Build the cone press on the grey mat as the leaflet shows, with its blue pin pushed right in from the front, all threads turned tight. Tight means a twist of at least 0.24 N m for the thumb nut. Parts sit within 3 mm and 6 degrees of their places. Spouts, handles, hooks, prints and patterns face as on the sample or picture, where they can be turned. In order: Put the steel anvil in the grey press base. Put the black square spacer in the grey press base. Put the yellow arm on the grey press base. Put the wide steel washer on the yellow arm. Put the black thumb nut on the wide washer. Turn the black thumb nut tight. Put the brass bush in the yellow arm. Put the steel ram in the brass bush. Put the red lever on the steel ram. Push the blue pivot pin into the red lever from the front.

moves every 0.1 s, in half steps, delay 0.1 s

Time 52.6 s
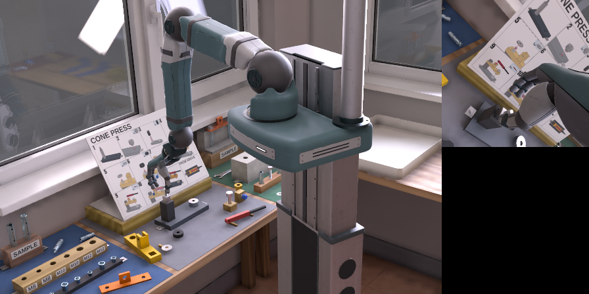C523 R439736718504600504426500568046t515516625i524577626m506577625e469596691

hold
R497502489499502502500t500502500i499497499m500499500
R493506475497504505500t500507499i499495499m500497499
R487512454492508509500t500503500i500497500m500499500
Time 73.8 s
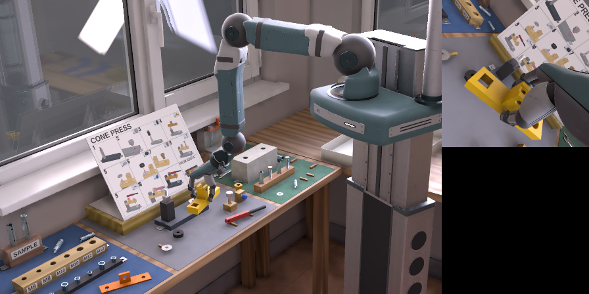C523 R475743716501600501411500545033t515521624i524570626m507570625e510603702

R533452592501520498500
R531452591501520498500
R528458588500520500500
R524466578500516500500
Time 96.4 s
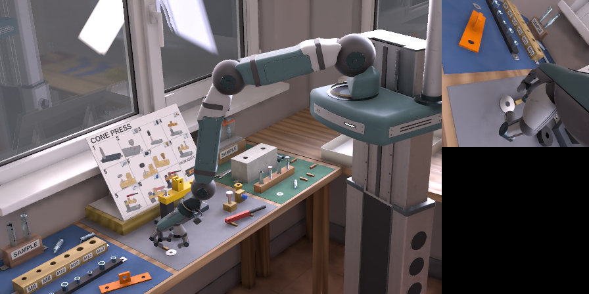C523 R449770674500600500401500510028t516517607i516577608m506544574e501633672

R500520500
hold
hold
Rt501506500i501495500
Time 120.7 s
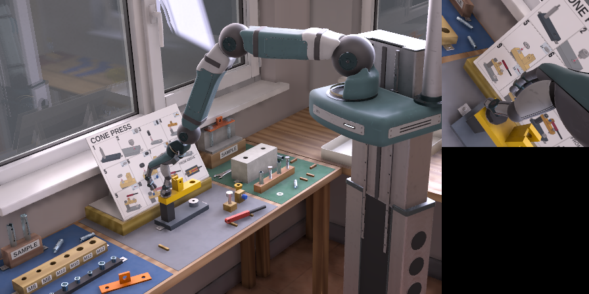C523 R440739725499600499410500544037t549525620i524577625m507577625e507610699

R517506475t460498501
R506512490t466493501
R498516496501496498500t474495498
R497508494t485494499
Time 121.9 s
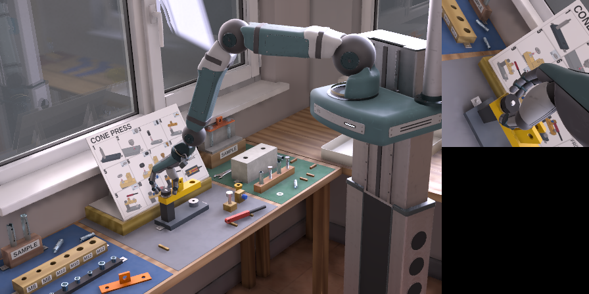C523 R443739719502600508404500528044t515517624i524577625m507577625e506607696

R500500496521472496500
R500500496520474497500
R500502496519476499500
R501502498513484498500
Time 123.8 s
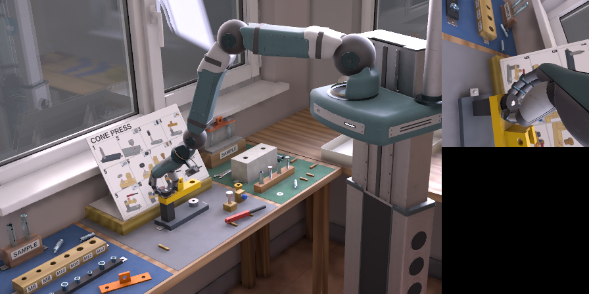C523 R443739719501596527400500503027t515526624i524568626m506569625e505607694

R498500503490514501500t502524492i498485496m500488496
R498498503485520503500
R499498506482524503500t502525492m499488496
R499500506480528503500
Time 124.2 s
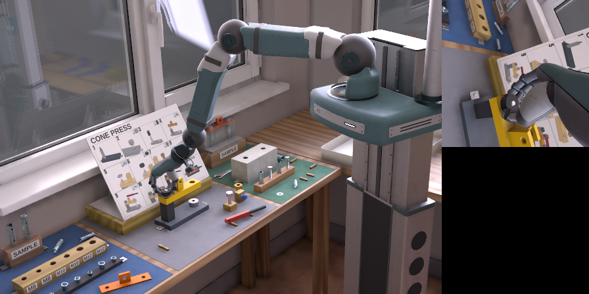C523 R443739719502599517401500516026t515526624i524567626m507568625e506607695

R501500505479528504500t503527490m499487495
R501500505481528505500t504529489i498485495
R501500505480528507500t503529490
R501500505482530508500
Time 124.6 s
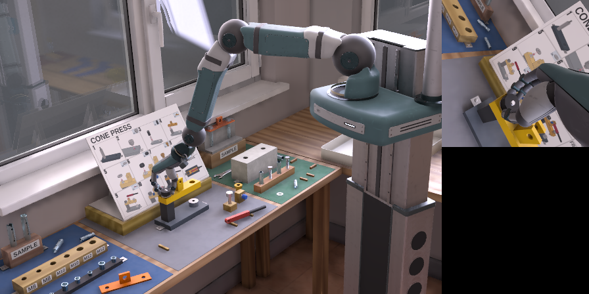C523 R443739719501600504406500534025t515526624i525566626m506567624e506607696

R501500505482530508500
R502500504481528510500
R504500505482528511500
R504500505481528512500
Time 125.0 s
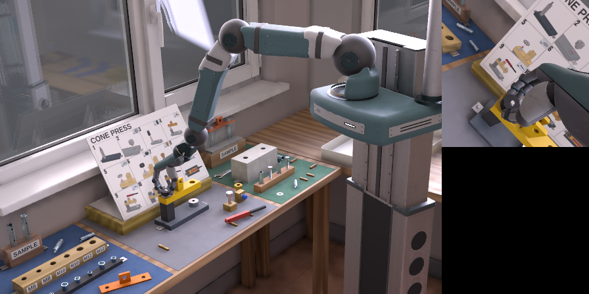C523 R443739719494599491415500553025t515526624i525566625m506567624e507607697

R505502503483528513500
R505502503483526513500
R505502503486524513500
R503502502490516510500
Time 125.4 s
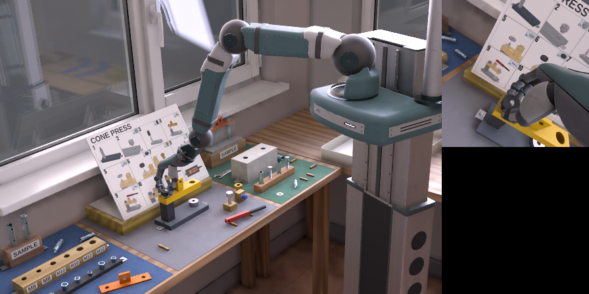C523 R443739720480596480429500570025t515526624i525566625m506567624e507608698

R502500501495508504500
R502500501
hold
Rm500489497
Rt501515496i498493498m500494499
Rt499500500i500499500m500499500
Rt500498500i500502500m500502500
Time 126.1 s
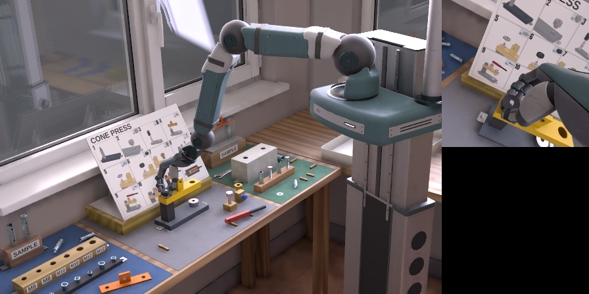C523 R443739720478595479431500573026t516525625i525566626m506567624e507608699

Rt500497500i500504500m500504500
Rt500492499i500511499m500510500
Rt499492499i499511499
Rt499495500i499506500m500504501
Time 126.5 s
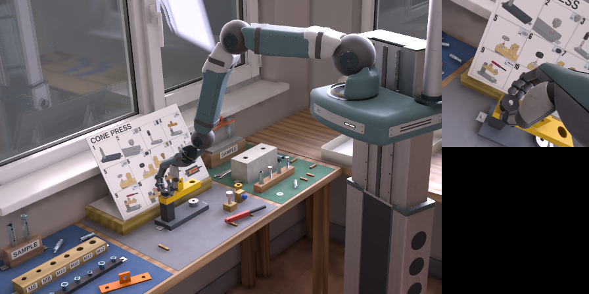C523 R444739720478595479431500573040t516519624i525574625m506574624e507608699

Rt499500500i499501500
R498500499502496497500
R498500499507488492500i499499500
R498498499513480489500t500501500
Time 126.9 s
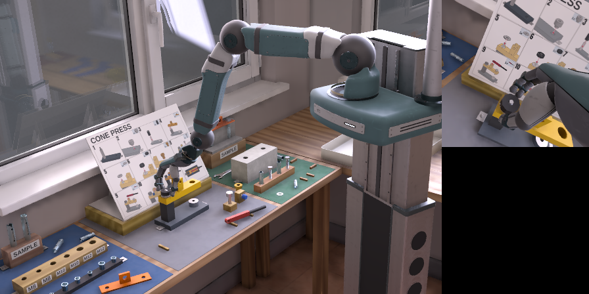C523 R444739720481596480429500570044t515517624i524577625m506576625e507608698

R498498496516476488500
R498500496516474488500
R498500496517472487500
R497498498518472489500
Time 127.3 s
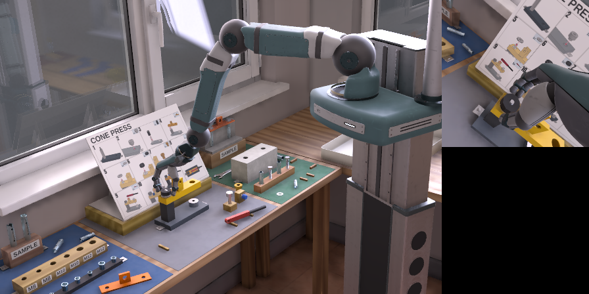C523 R444740719492599488418500557044t515517624i524577625m506576625e507608698

R497498498517472491500
R498500496517472491500
R499500495518472492500
R499500495517472494500
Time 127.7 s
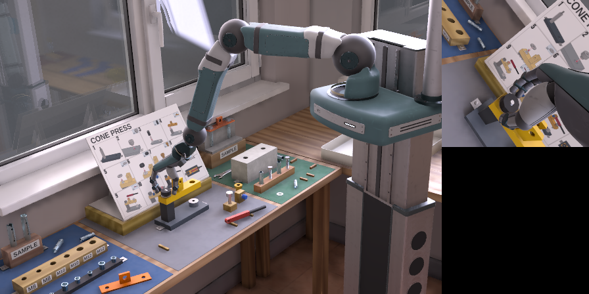C523 R443739719501600503406500535044t515517624i524577625m506576625e506607696

R500500496519472495500
R500500496519472495500
R500500496519474495500
R500500496520474497500
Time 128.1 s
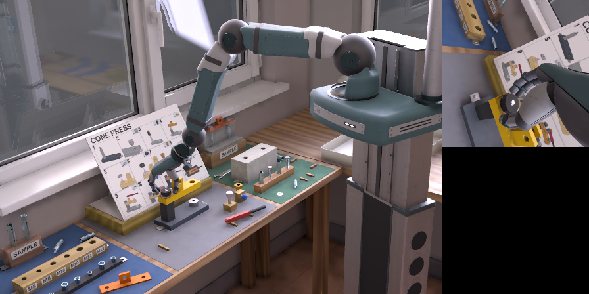C523 R443739719503598518401500515044t515517624i524577625m506576625e506607695

R500500496522474498500
R500502496520474497500
R500502496519478499500
R501500498513486501500
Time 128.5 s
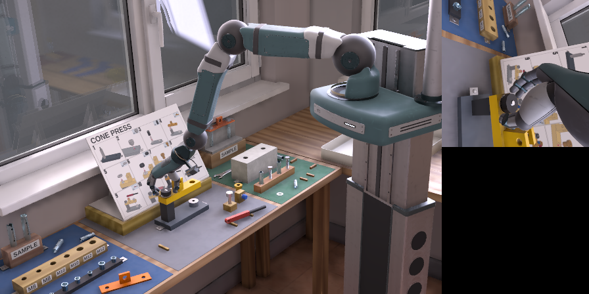C523 R443739719499594533400500496044t515517624i524577625m506576625e505608694

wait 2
R500500500500500500500
hold
Rt500505500i500495500m500495500
hold
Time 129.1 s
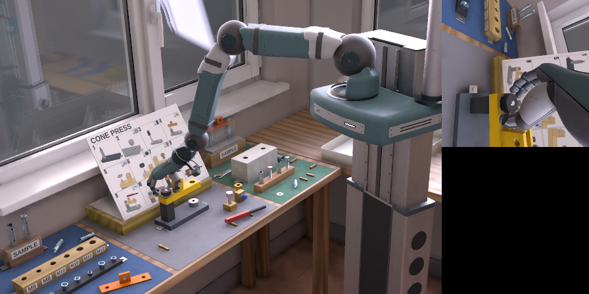C523 R443739719498594535400500493043t515518624i524576625m506576625e505608694

Ri500495500m500495500
Rt500504500i500496500m500495500
Ri500496500m500495500
Rt500504500i500496500m500495500
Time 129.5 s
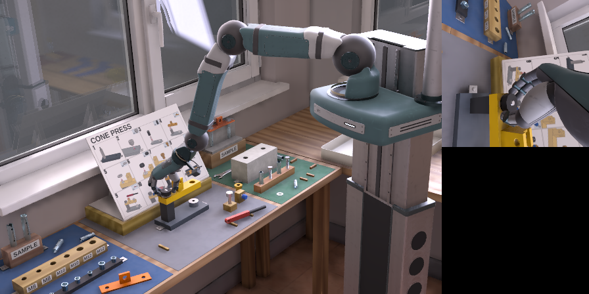C523 R443739719498594535400500493032t515523624i524570625m506569625e505608694

Rt500501500i501500500m500499500
Rt501511498i500496499m500496498
Rt502522494i499490497m500491496
Rt503528490i498487496m500487494
R500500500496504500500t502526491
R499500502488512500500t502527491i498486497m499485495
R499498502484520500500
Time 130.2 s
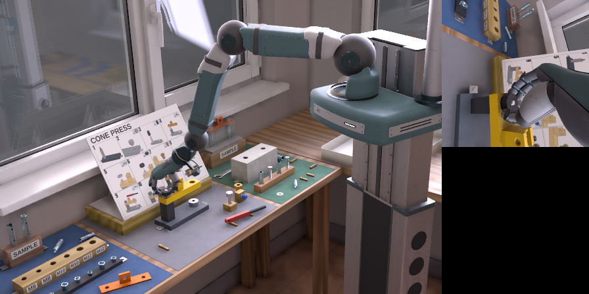C523 R443739719499595531400500498026t515526624i524567625m507567625e505608694

R498498503479526500500m499486495
R500500504478528502500i498487496
R500500504479528504500
R500500504479528504500
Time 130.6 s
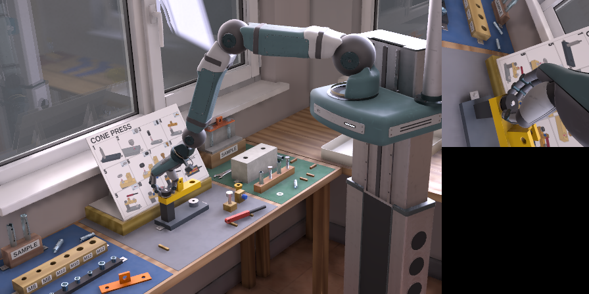C523 R443739719502599516402500518026t514525624i524566625m506567625e506607695

R501500505479530504500
R501500505481530505500
R502500504480530507500
R502500504482530508500
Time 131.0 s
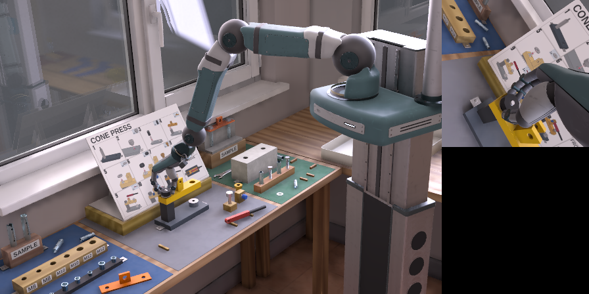C523 R443739719500600500408500539026t514525624i524566625m506567624e506607696

R502500504481530510500t505528491
R503502502482530511500
R503502502482528511500
R503502502481528512500
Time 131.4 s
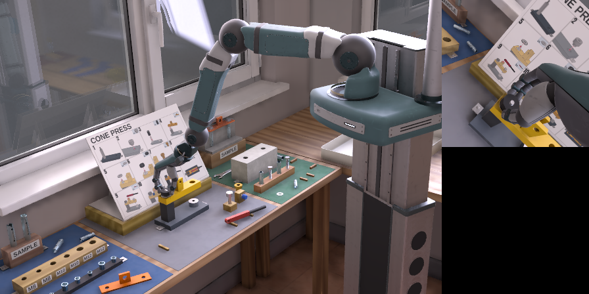C523 R443739719491599488418500558026t515525624i524566625m506567624e507608698

R505502503483530513500
R505502503482528515500
R506502501484528516500
R506502501484526516500
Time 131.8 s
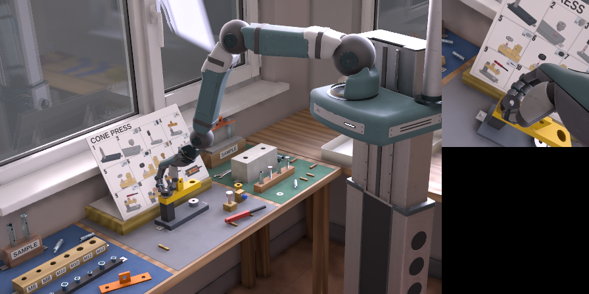C523 R443739720479596480430500572026t514525624i525566625m506567624e507608698

R506504501485524514500
R504504500489516512500
hold
R503502499499502502500
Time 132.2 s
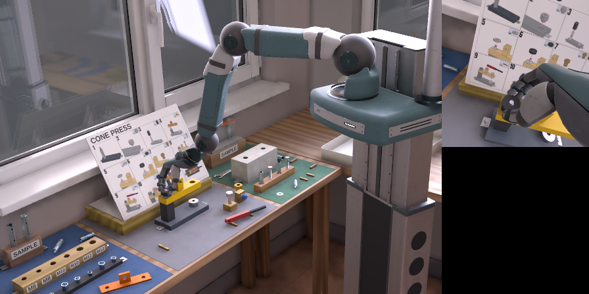C523 R444739720467591476441500581026t514525624i525566625m506567624e507610699

Rt507528490m499487496
hold
Rt504515496i498494498m500493498
Rt499500500i500499500m501500500
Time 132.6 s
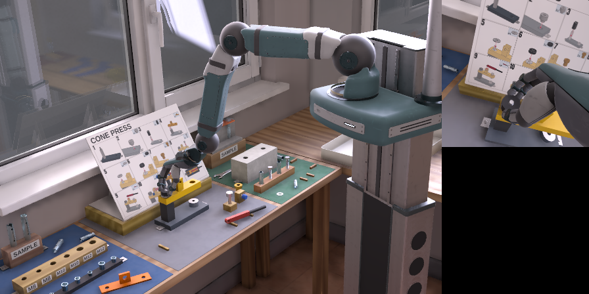C523 R444739720466591476441500581027t514525624i525567625m506568624e507610699

Rt499498500i500502500m500502500
Rt500496500i500504500m500503500
Rt500491500i500509500m500509501
Rt501492500i499509500m500510501
Rt501496500i499505500m500505501
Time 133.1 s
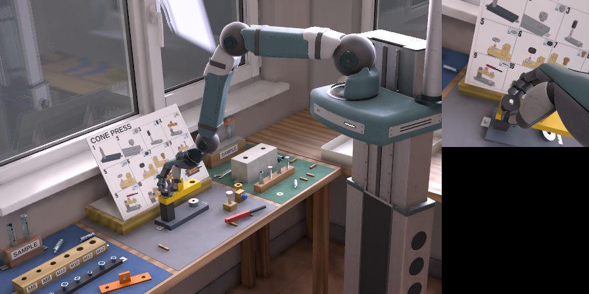C523 R444740720466591475441500581036t514521624i525572626m507572625e507610699

Rt501500500m499500500
R497498501502496497500i500499500m500498500
R497498501508488491500
R497498498512480486500
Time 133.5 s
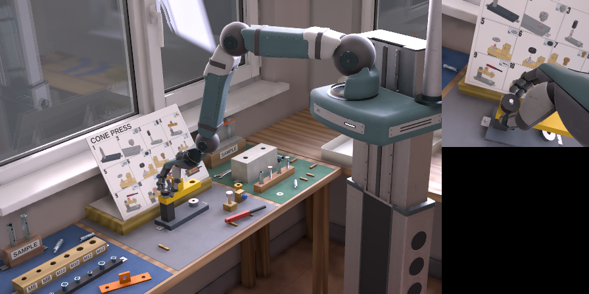C523 R444739720469592476439500580045t515517624i524577626m506577625e507609699

R497498498514476483500
R497498498516474484500
R497500498516472484500
R497500498517472487500
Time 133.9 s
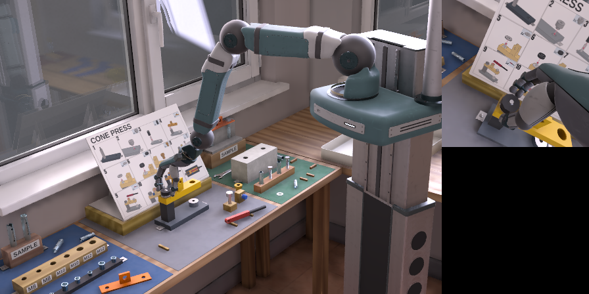C523 R444739720484597482426500567044t515517624i524577626m507576625e507608698

R498498496517472487500
R498498496516472488500
R498500496518472489500
R498500496518472492500
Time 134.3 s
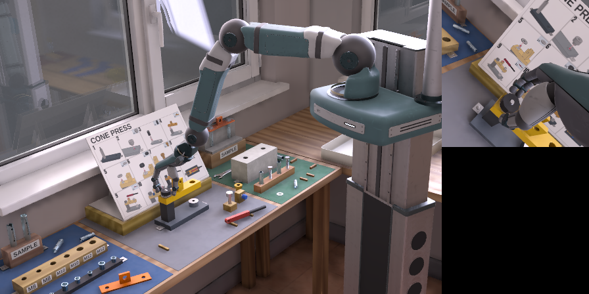C523 R443739719496600493413500550044t515517624i524577626m507576625e506607697

R498500496518470492500
R499500495518470492500
R499500495520472493500
R500500496519472495500
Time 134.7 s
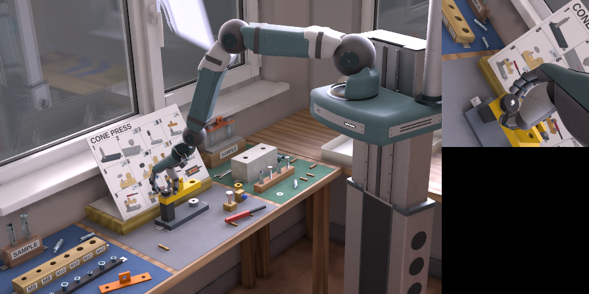C523 R443740719502600507404500529044t515517624i524577626m507576625e506607696

R500500496521472496500
R500500496521472496500
R500500496522472498500
R500500496521474500500
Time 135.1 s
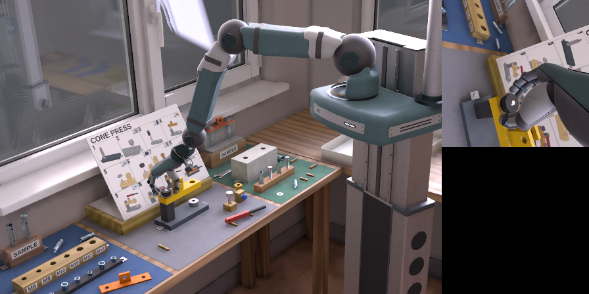C523 R443739719502597523400500508044t515517624i524577626m507576625e505607694

R502502497519478499500
R501502498513484501500
hold
hold
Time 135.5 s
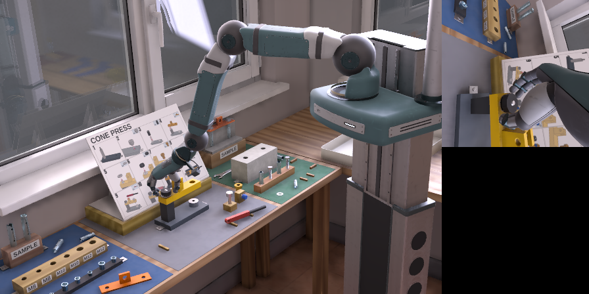C523 R443740719497594535400500493044t515517624i524577626m507576625e505608694

Rt500505500i500494500m500495500
hold
Ri500494500m500495500
Rt500504500i500494500m500495500
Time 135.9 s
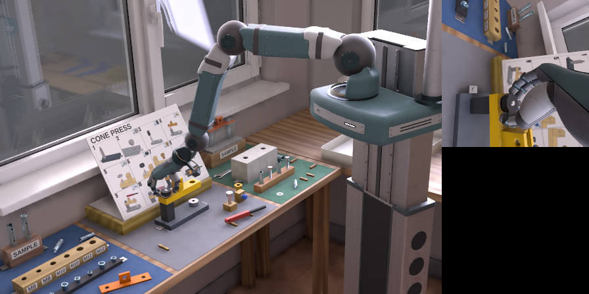C523 R443740719497594535400500493037t515520624i524572626m507573625e505608694

Rt500504500i500494500m500495500
Rt500504500m500495500
Rt500501500i499497499m500499500
Rt501511498i498493498m500495498
Rt502522494i498488496m499491496
Rt503529490i498484495m499487494
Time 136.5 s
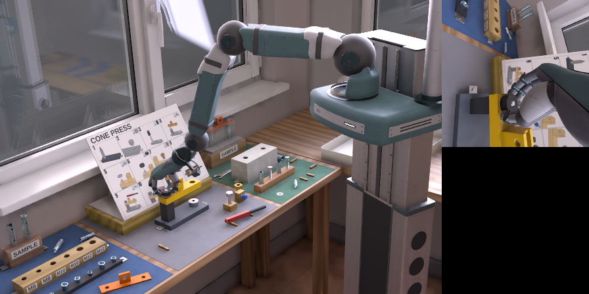C523 R443740719497594535400500494027t515524624i524567626m506567625e505608694

R500500500498500499500
R500498500494508499500t502528491i498483495m500487495
R499498502486516501500
R501498503481524501500
R500498504478526502500
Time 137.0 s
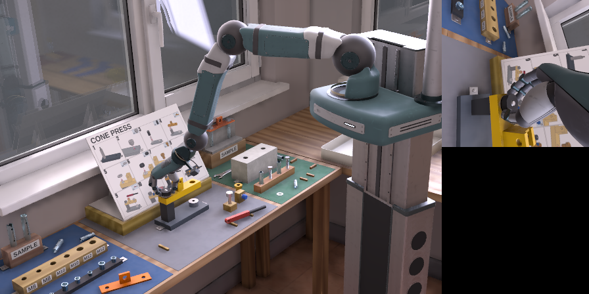C523 R443740719500596528400499502026t514525624i525566626m507567625e505607694

R500498504478528502500
R501498505477530503500
R503498506479530504500t508528490i497486495m499486495
R503498506479530504500
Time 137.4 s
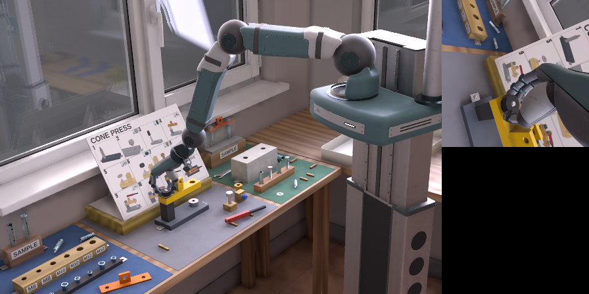C523 R443740719502599512403499523025t510525624i525564625m507567624e506607695

R503498506481530505500
R505498507480530507500t511528490
R505498507481530510500
R505498507481530510500t513528490m498485495
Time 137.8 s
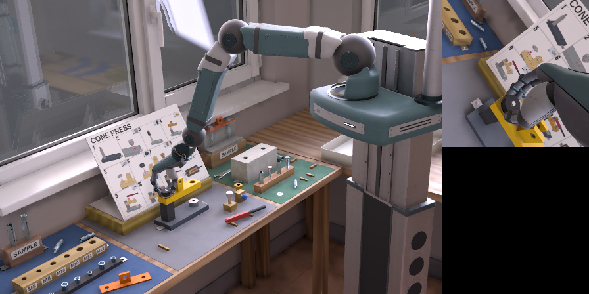C523 R443740719498600497410500543025t509526624i526564625m508568624e506608697

R506500506481530510500
R508500507481532512500
R508500507480532514500t514528491
R508500507480530514500
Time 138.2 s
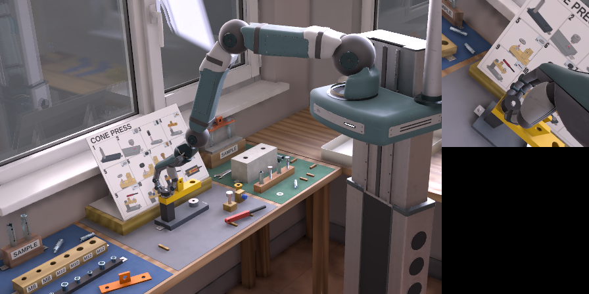C523 R443739719489599487419499559025t510526623i526564625m507568625e507608697

R508502507482530515500t515527490i496486495
R510502506483528518500
R510502506484526516500t516528490m498483494
R509502508486522513500
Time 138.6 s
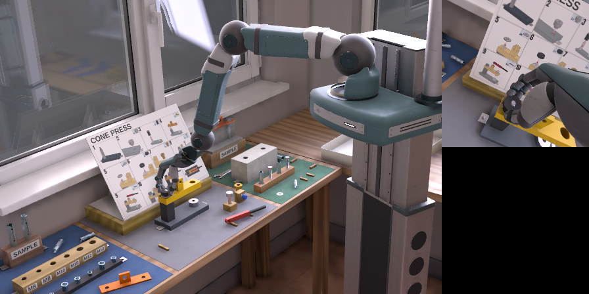C523 R443739719473594478435499576025t510527623i525564626m507569625e507609698

R508502507491514508500t517527491
hold
hold
Rt512521494i497489496m499486496
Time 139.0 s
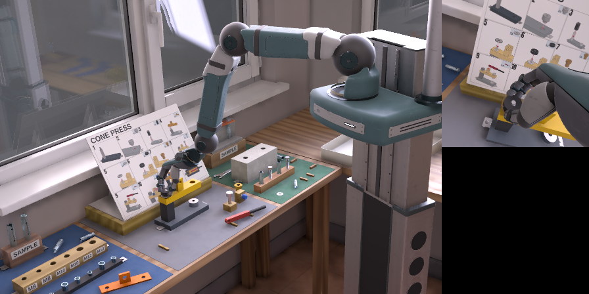C523 R443739719467591476440500580026t511526623i526565626m507570625e507610699

R508500507t505507499i499496499m499495499
Rt500499500i500501500m500501500
Rt500497500i500503500m500503500
Rt500495500i500505500m500504500
Rt502488500i500513499m500511500
Rt503491501i499513499m499508500
